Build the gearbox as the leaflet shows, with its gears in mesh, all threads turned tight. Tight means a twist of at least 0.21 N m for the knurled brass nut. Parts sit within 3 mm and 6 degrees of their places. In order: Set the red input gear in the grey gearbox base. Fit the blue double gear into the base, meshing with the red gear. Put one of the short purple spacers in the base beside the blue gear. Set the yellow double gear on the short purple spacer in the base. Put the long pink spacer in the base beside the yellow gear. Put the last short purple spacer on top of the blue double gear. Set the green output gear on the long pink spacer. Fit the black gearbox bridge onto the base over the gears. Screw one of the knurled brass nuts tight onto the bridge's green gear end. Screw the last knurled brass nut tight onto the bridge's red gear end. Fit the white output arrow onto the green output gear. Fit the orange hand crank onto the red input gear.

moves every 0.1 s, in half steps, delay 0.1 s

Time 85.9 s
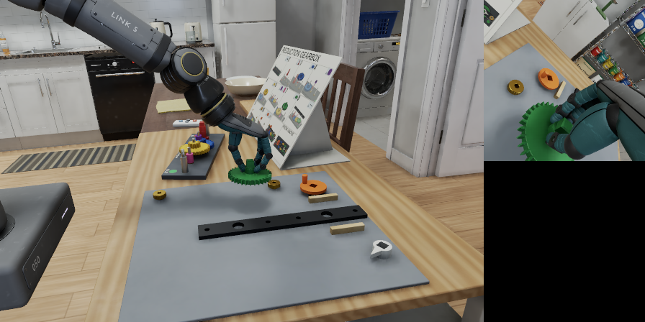C522 R499563408500600500600500506011t513526604i521548605m505550605e411476378

R427486610500510500500
R427488610500510500500
R427488610500510502500
R425490610500510502500
R425492610500510500500
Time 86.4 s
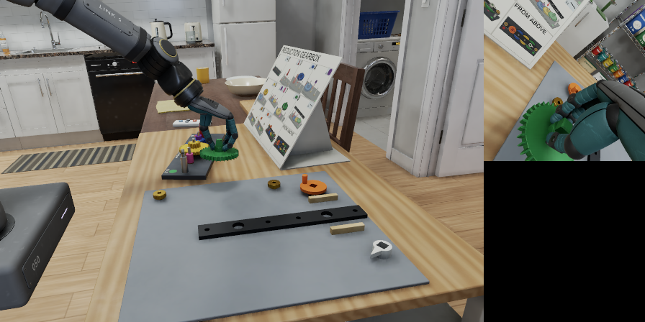C522 R483561432500600500600500498010t513526604i521547605m505550605e405475385

R425494610500510500500
R428496605500508500500
R431498599502508500500t502514496i497492497m500492496
R440502584502506500500
R454508566500506500500
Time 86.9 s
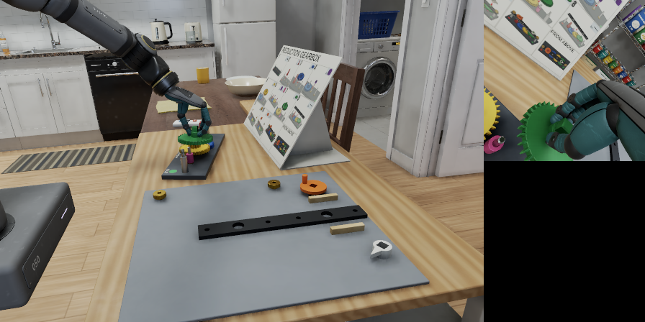C522 R468560454500600500600500491010t513526604i520547605m505550605e404478394

R471508542
R487506522
R495502507
R498498500502500502500
R500498498
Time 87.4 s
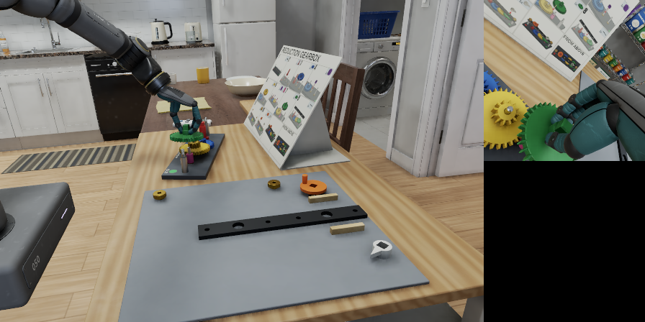C522 R464562460500600500599500490011t514525604i519548605m505550604e404480398

hold
hold
R504500502500496500500
R506504503500492500500
R506520503
R504536502
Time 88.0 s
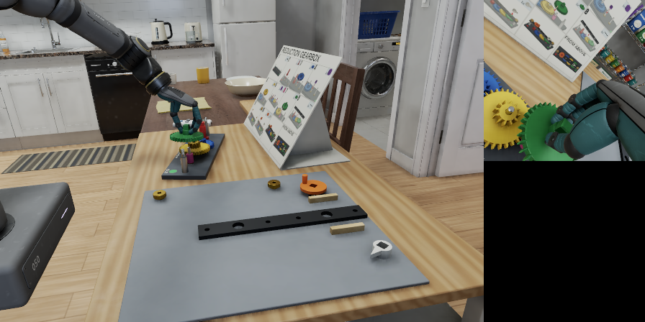C522 R464562460500600500600500492011t514525604i519548605m505550604e404480398

R502532500
R500520498
R500512498
R500512498
R502510498t500515495i499492497m500493497
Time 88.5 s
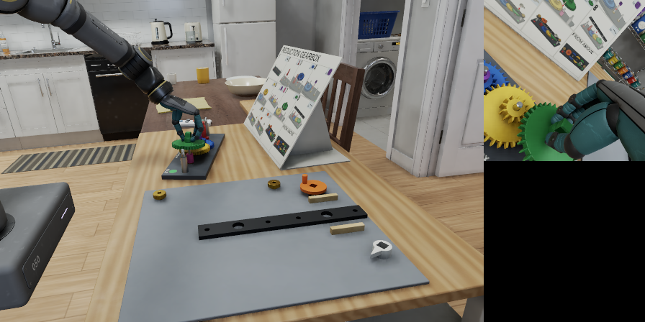C522 R464568460500600500600500493011t514525604i519548605m505550604e405481400

hold
hold
hold
hold
hold
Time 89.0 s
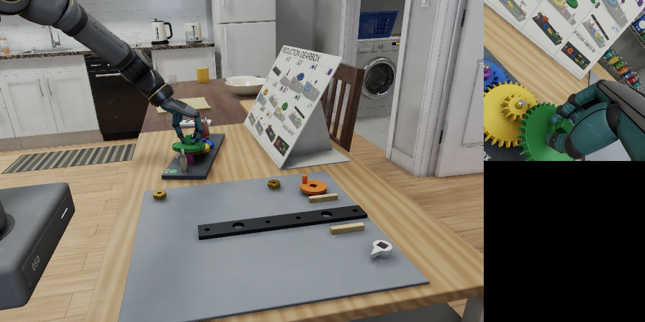C522 R464569460500600500600500493010t513526604i520547605m505550605e405482400

hold
hold
R502498498
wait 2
R502512498
R502524498
R502522498
R502512498
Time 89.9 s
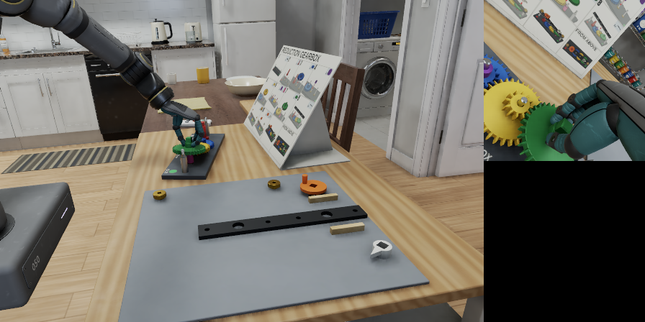C522 R464571460500600500600500493010t513525604i520547605m505550605e406482401

hold
hold
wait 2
Rt501508498i499497499m500496499
Rt499500500i500499500m500499500
R502498500t500499500i500501500m500501500
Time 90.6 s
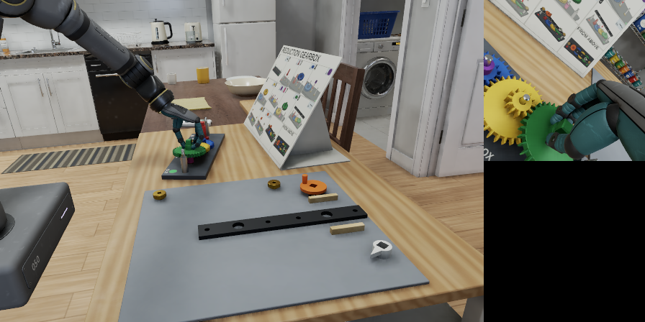C522 R464572460500600500600500493011t513525604i520547605m505550605e406482401

Rt500499500i500502500m500502500
Rt500499500i500503500m500503500
Rt500498500i500503500m500503500
Rt501492500i500512500m500509500
Rt501487500i500517500m500514500
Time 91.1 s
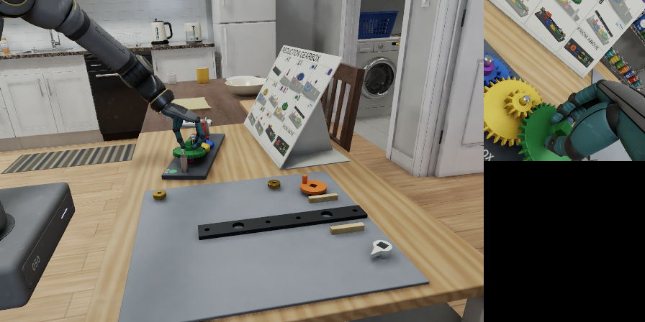C522 R465572460500600500600500493018t512521604i520550605m505554605e406483401

Rt500486500i500519500m501515500
Rt500492500
hold
Rt500499500m500502500
hold
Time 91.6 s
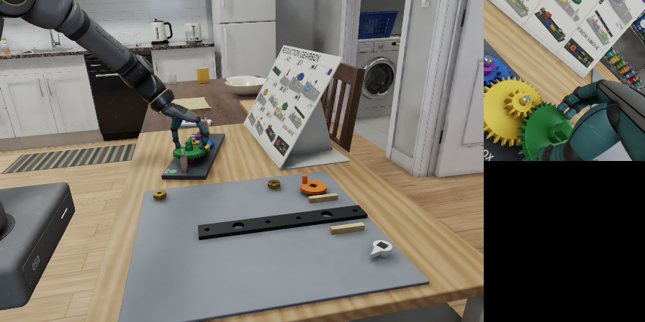C522 R465572460500600500600500493050t513508604i520570605m505570605e406483401

hold
R502486498
R502464498
R508440487500506500500
R522422467500516500500
R541426441500530500500
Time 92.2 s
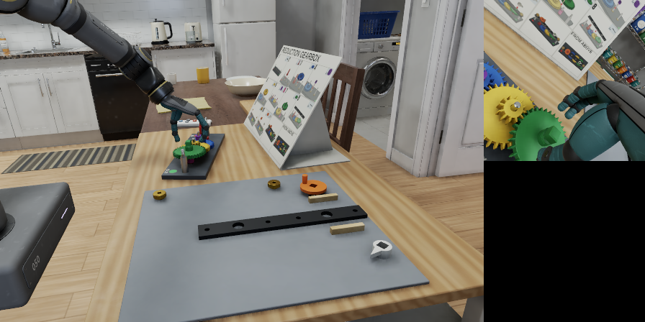C522 R466564458500600500600500490050t513508604i520571605m505570605e405480398

R560444414500544500500
R574470396500554500500
R579490388500558500500
R581504385500560500500
R583514383500560500500
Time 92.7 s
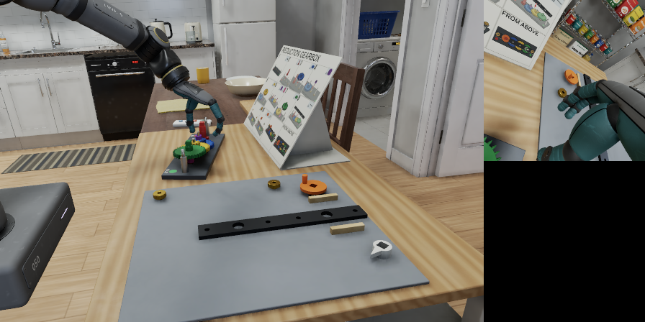C522 R480557438500600501589500455050t513508604i520571605m505570605e407479394

R581522383498560500500
R581526385498560500500
R579532388500558500500
R579534388500558500500
R579538388500558498500
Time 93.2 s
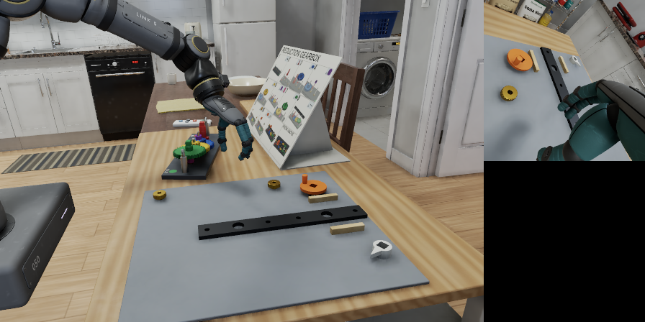C522 R498563414499600501561501421050t513508604i520571605m505570605e418485395

R577540390500558498500
R574544392500556498500
R570546399500552500500
R560544414500544500500
R544540434500532500500
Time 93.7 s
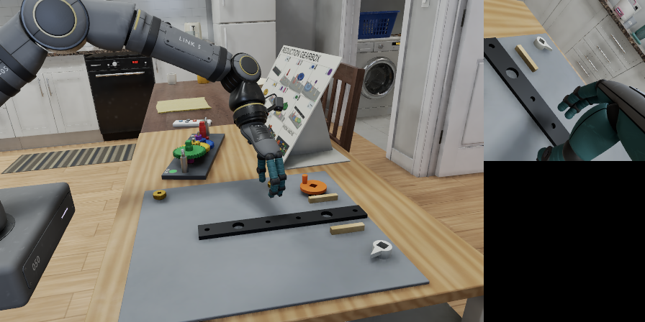C522 R513572392499600500525501403050t513508604i520571605m505570605e434500394

R527530458500520498500
R513516478500510498500
hold
hold
hold
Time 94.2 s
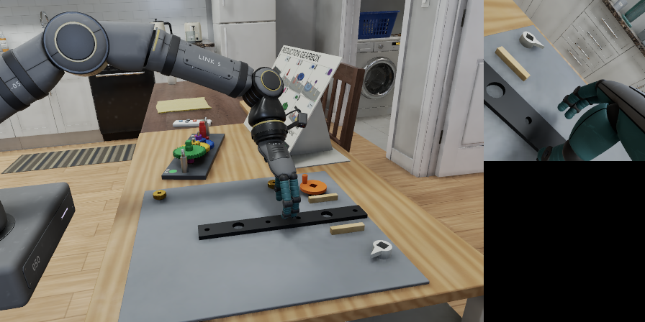C522 R517576387500600500516500401050t513508604i520571605m505570605e438505392

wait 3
R500498500
hold
hold
R498520500
R498538500
R498544498
R500536498
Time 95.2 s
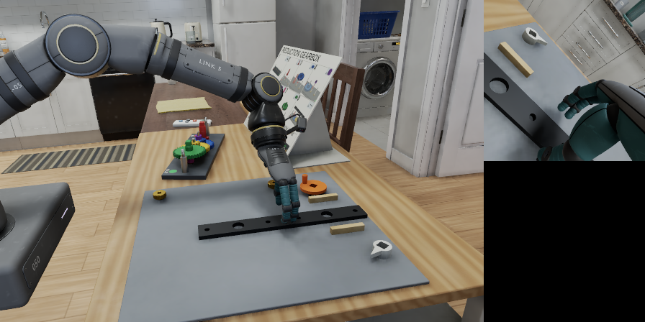C522 R516581387500600500516500401050t513508604i520571605m505570605e438507393

R500522498
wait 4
Rm500501500
hold
hold
hold
Rt500505500i500495500m500495500
hold
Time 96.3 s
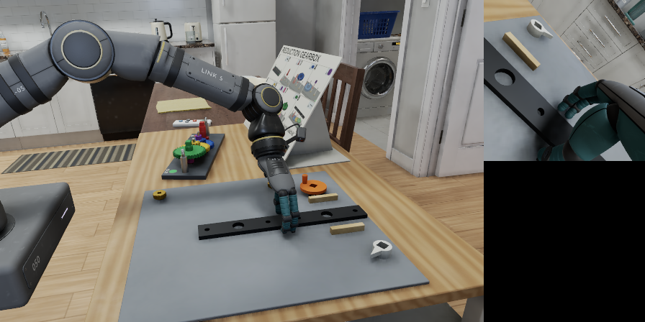C522 R516583387500600500516500401049t513508604i520570605m505570605e439508393

Rt500505500i500495500
Rt500504500i500495500m500495500
Rt500504500i500495500m500495500
Rt500504500i500495500
Rt500504500i500495500m500495500
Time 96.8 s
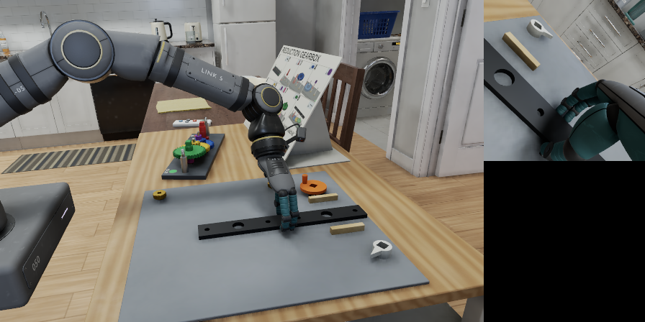C522 R516583387500600500516500401034t513515605i521561605m505562605e439508393

Rt500504500i500495500m500495500
Rt500501500i499500500m500501500
Rt500508499i499497499m500498499
Rt501515497i499494498m500495498
Rt502520495i499490498m500491497
hold
Rt502519495i499490498m500491497
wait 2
Ri499491498
hold
Rt503519495
hold
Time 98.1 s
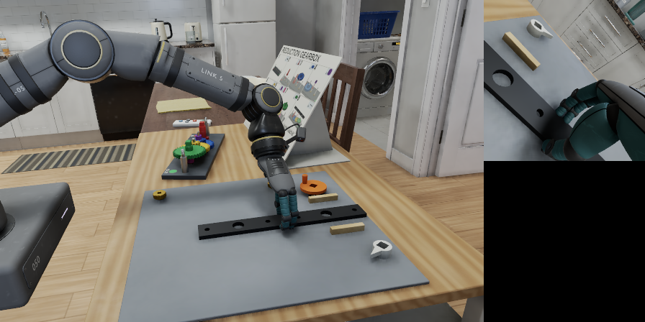C522 R516583387500600500516500401031t513517604i520560605m506561605e439508393

hold
Rt502518496i499493499
hold
hold
hold
R498478502
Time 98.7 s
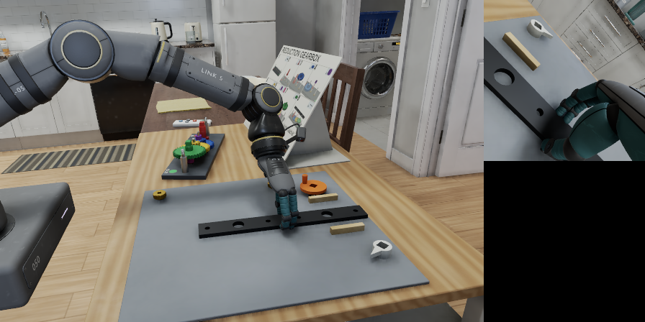C522 R516583387500600500516500401031t514517604i520561605m506560605e439508393

R495452509500496500500
R480428537500484500500e474450501
R466418565500472500500t501518496
R449426591500462500500t500518496
R440440606500458500500t499518496
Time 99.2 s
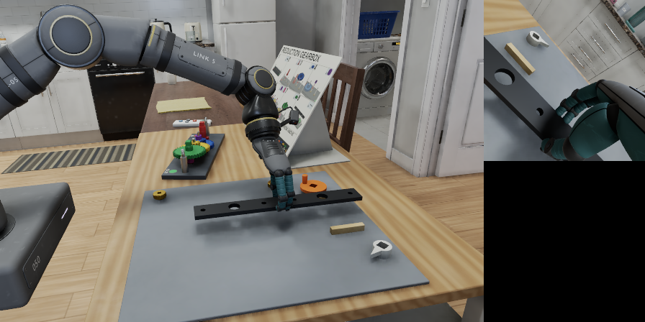C522 R513572394500600500526500404031t514517604i520561606m506560605e432498394

R435456615500454502500i499493499
R436466619500452502500t499518495
R436472619500452502500
R436478621500452500500
R436482619500452500500
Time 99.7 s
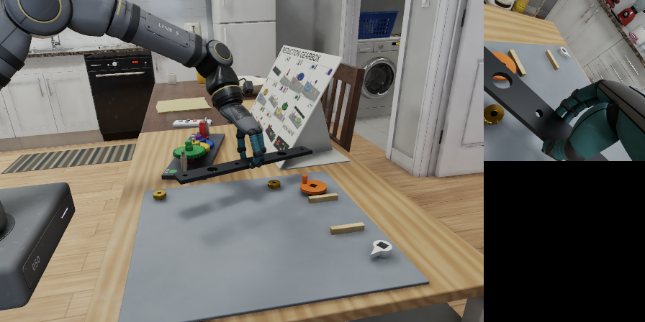C522 R499564419500600500557500418031t512518604i520561606m506561605e420489398

R434486619500452500500
R436490619500452500500
R436494619500452502500
R436496619500450502500
R436498619500450500500
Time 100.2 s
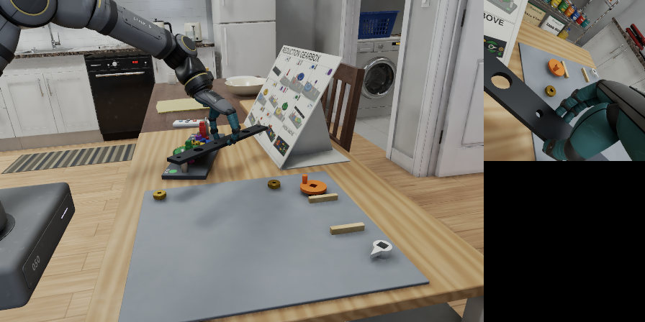C522 R485562445500600500582500443031t512518604i520561606m506561605e413487403

R436500619502450500500
R436502617502452500500
R437506612502454500500
R442510604500458500500
R454514584500466500500
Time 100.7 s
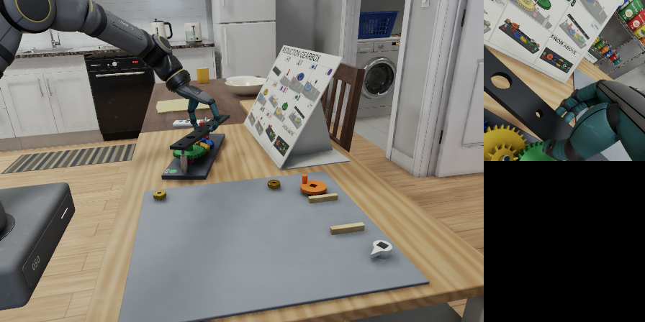C522 R472562470500600500597500476031t512518604i520561606m506561605e409490409

R467514560500474500500
R482510534
hold
hold
hold
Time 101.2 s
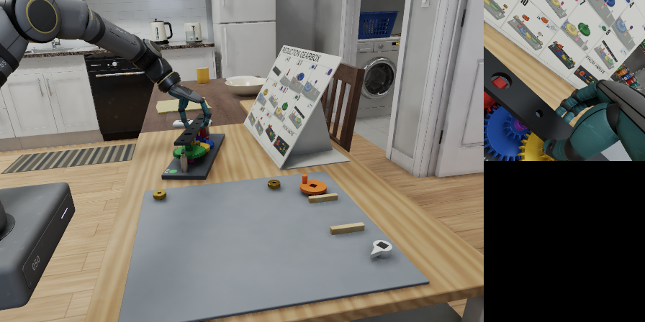C522 R466565480500600499599500490031t512518604i520561606m506561605e408493412

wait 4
R502498498
hold
hold
R502500496506502499500
R500502496510504497500
R499502494510504497500
hold
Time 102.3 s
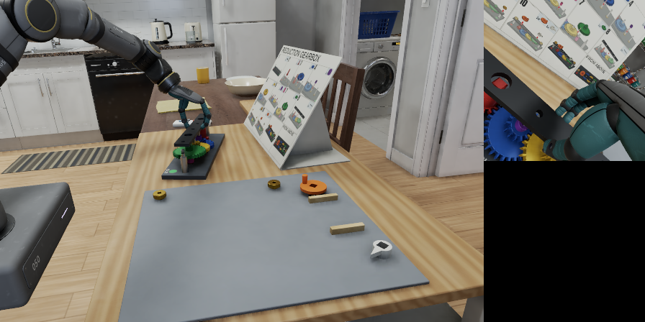C522 R466565480501600503599499488031t512518604i520561606m506561605e408492412

R502498498502502500500
hold
hold
hold
hold
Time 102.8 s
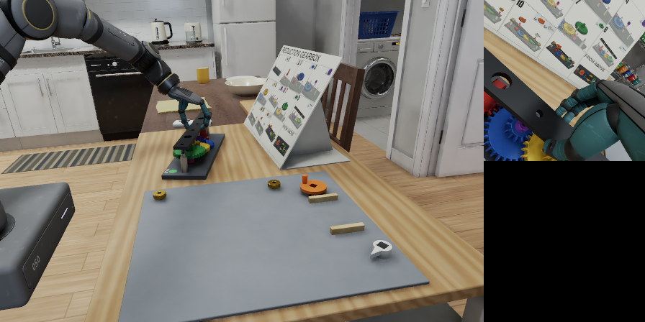C522 R466565480501600504599499487031t512518604i520561606m506561605e408492411

R500498500500500498500
hold
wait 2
R502500498502502500500
R502502498
R502510498
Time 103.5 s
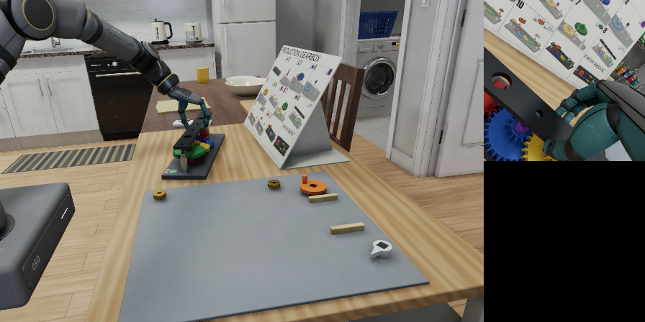C522 R466565480502600504599498487031t512518604i520561606m506561605e407492412

R500514498
R500512498
hold
hold
hold
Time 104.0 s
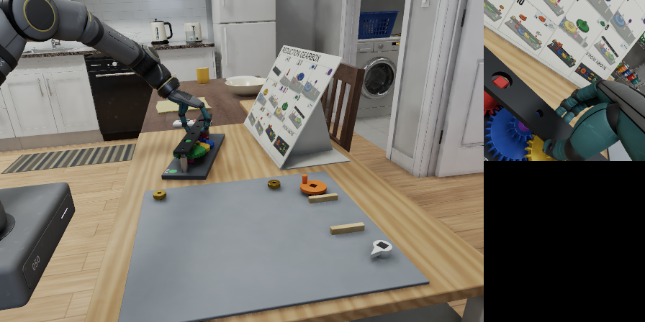C522 R466568480503600505599498487031t512518604i520561606m506561605e408492412

R502494500
R502488500
R502484498
R500484498
R500488498
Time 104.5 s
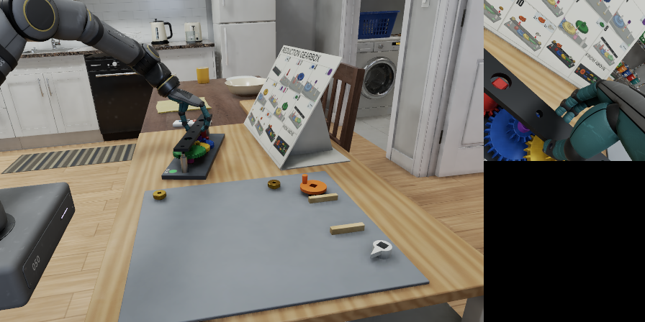C522 R466566480502600505599498486031t512518604i520561606m506561605e407492412

hold
hold
hold
R502500498
R502504498498500502500
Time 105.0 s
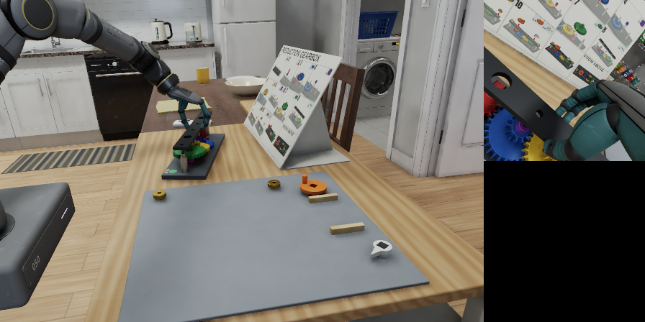C522 R466565480503600505599498487031t512518604i520561606m506561605e407492412

R502510498
R500514498
R500512498
hold
hold
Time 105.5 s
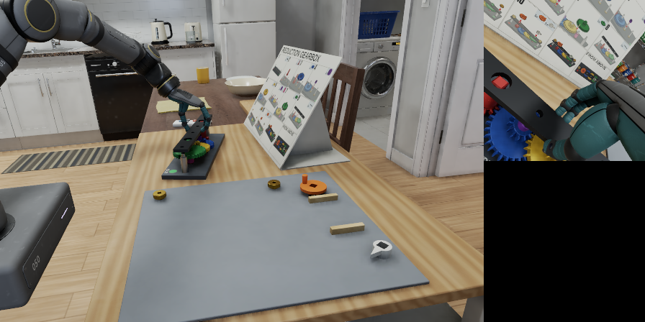C522 R466567480502600504599499486031t512518604i520561606m506561605e408493412

hold
hold
R502506498
R502514498e508506501
R502520498
R500520498
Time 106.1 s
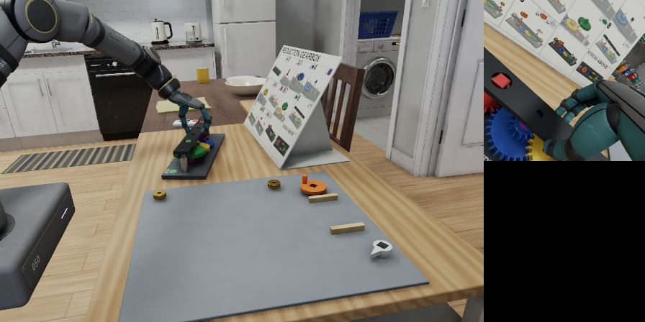C522 R466569480502600504599499486031t512518604i520561606m506561605e409493413

R500514500
hold
hold
R500500498
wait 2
Rt502509499i500496500m500495499
Rt500499500i500499500m500499500
Ri500501500m500501500
Rt500499500i500502500m500502500
Rt500499500i500503500m500502500
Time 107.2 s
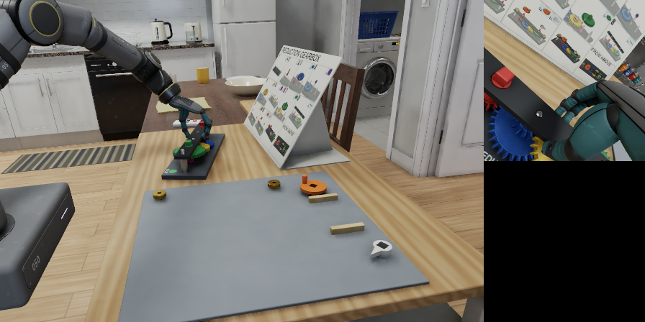C522 R466572480502600504599499487035t512516604i520563606m506563605e409494413

R502498498t500498500i500503500m500503500
Rt500493500i500506500m500506500
Rt501495500i500505499m499505500
Rm499503500
hold
R500488498500498500500
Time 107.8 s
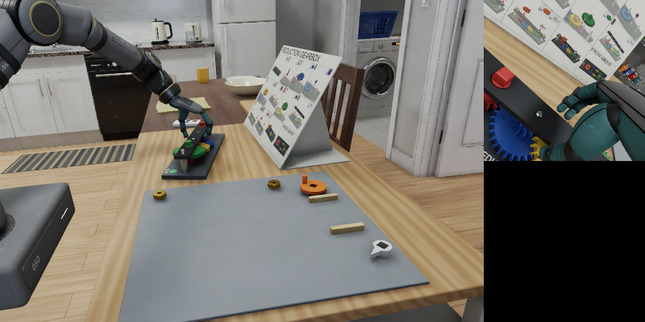C522 R466571480502600504599499487046t512510604i520569605m505569605e409494413

R499466494500496498500
R497442476500482498500
R492422451498460498500i500499500
R486422421498436500500
R480434400496416500500
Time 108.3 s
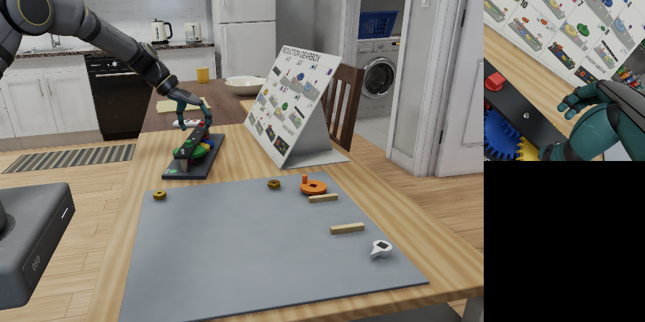C522 R465562475502600504600498501046t513510604i520569605m505569605e406483402

R479456392496412500500
R478474398496414500500
R480488406496422500500
R484494415496430500500
R489500425498438500500
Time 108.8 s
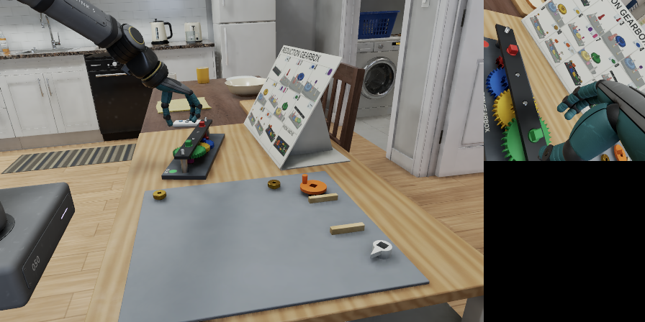C522 R460555454500600501581499558046t513510604i520568605m505569605e398472379

R492504431498442500500
R492508432498442500500
R489512427500438500500
R487516423500432502500
R484526415502424502500
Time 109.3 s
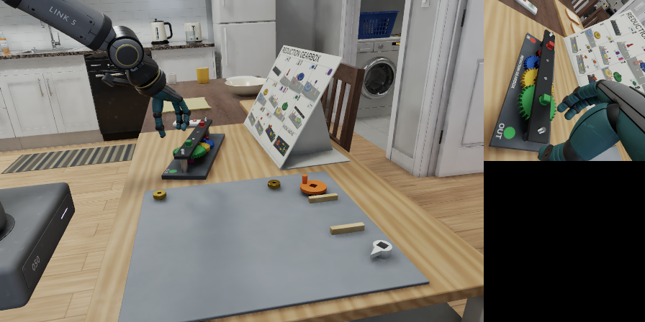C522 R458556439500600499549501587046t513510604i520568605m505569605e394470373

R482540405502416500500
R482556401502414500500
R483574411502424502500
R486578431500440502500e577522472
R493572457500462502500
